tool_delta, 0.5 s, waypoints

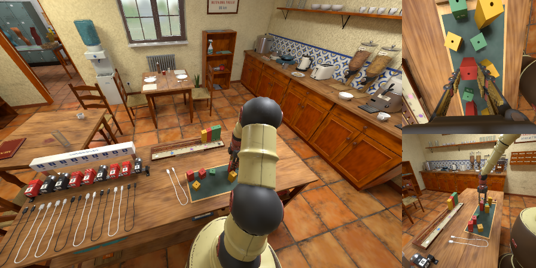R 218 835 588, 0 100 0, 17 0 -99, 39. Base. Camera 947, 0 68 73, 100 0 0

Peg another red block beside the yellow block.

R496495474500500499461 B500500500
